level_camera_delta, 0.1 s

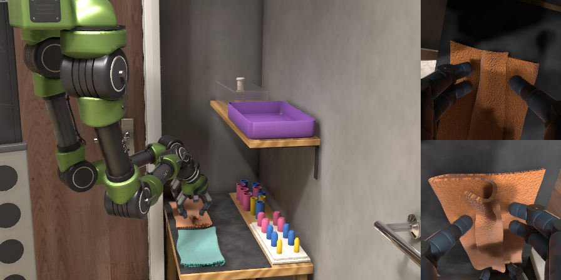R -57 696 1761, -6 95 30, -98 -1 -17, 41, tips 0 -30 146, 12 28 146, -12 28 146. L -89 695 1930, -8 95 31, 96 -1 30, 41, tips 0 29 145, 12 -28 147, -12 -28 146. Base. Camera 1480, 0 24 97, 100 0 0

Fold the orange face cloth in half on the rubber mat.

R503498502500499508507t500497500i500504500m500504500 L505498490497499507507t500504500i500496500m500496500 B500500500
